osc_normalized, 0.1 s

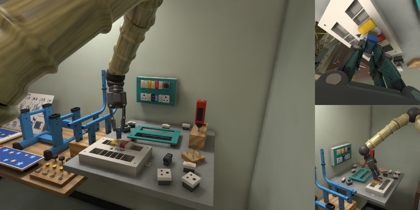R 600 -109 125, -32 -34 -88, 72 -70 1, 21. Base. Camera 103 -576 394, 84 48 -25, 50 -87 3

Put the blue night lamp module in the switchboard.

[-0.118, -0.064, -0.013, 0.004, -0.004, -0.242, 0.77, 0.000, 0.000, 0.000]
